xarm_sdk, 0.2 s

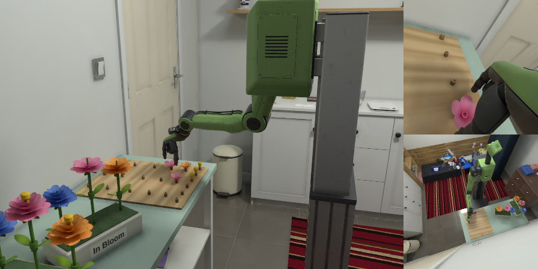R 558 -340 61, 5 7 -100, 82 -57 0, 51, tips 15 2 125, 15 92 126, 6 43 74, -10 40 66. Base. Camera -67 1012 643, 32 -90 -30, -94 -33 -1
arm.set_servo_cartesian([557.9, -339.5, 60.6, -180.0, -4.7, 55.3])
arm.set_gripper_position(450)
arm.move_thumb(14.8, 1.8, 124.8)
arm.move_index(15.0, 91.7, 125.8)
arm.move_middle(6.1, 43.5, 74.3)
arm.move_ring(-10.0, 40.3, 66.1)
base.move(0.0, 0.0, 0.0)

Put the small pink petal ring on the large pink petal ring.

arm.set_servo_cartesian([557.8, -339.1, 50.9, -179.9, -4.8, 55.9])
arm.set_gripper_position(452)
arm.move_thumb(14.9, 1.5, 124.8)
arm.move_index(15.1, 91.8, 125.8)
arm.move_middle(6.1, 43.5, 74.7)
arm.move_ring(-10.0, 40.2, 66.2)
base.move(0.1, 0.0, 0.0)
